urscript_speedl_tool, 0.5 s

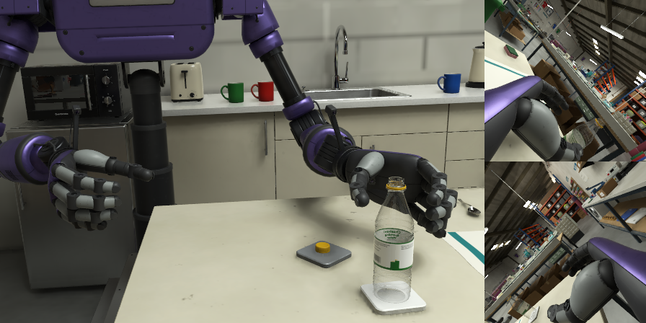R -256 283 974, 94 11 -33, -33 0 -94, 101, tips 26 18 218, 37 145 220, 7 145 219, -22 146 213, -49 149 191. L 282 300 854, -29 12 -95, -96 0 29, 100, tips 26 -19 218, 37 -145 220, 7 -145 219, -22 -146 213, -48 -163 189. Camera 454, -1 24 97, 100 4 0

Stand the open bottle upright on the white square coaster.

speedl(in_tool([0.000, 0.000, 0.000, 0.00, 0.00, 0.00]), a=5) # right
rq_move(102) # right
set_thumb([0.000, 0.000, 0.000]) # right
set_index([0.000, 0.000, 0.000]) # right
set_middle([0.000, 0.000, 0.000]) # right
set_ring([0.000, 0.000, 0.000]) # right
set_little([0.000, 0.000, 0.000]) # right
speedl(in_tool([0.029, 0.000, -0.074, 0.00, 0.00, 0.00]), a=5) # left
rq_move(103) # left
set_thumb([0.000, 0.000, 0.000]) # left
set_index([0.000, 0.000, 0.000]) # left
set_middle([0.000, 0.000, 0.000]) # left
set_ring([0.000, 0.000, 0.000]) # left
set_little([0.000, 0.020, 0.004]) # left
